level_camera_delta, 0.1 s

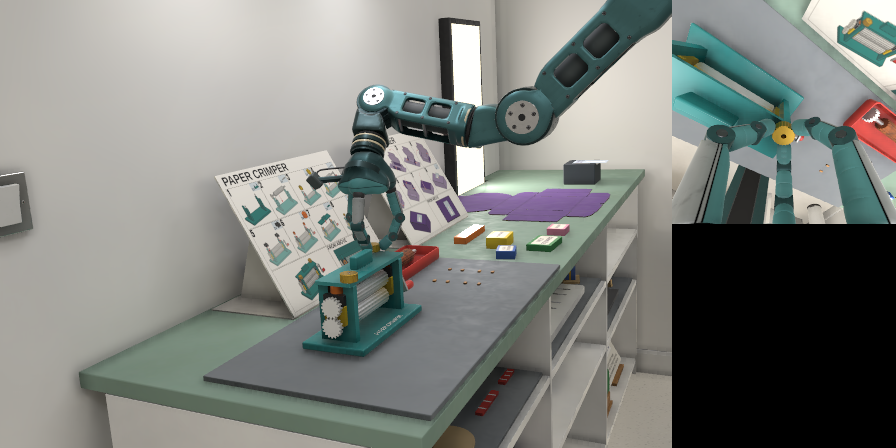R 43 279 1224, 1 100 0, 43 -1 90, 23, tips 0 -21 151, 17 10 152, -17 10 151. Base. Camera 1277, -1 19 98, 100 7 0

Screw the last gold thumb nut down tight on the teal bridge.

R501500500501557501485t500506498i490494495m508495496
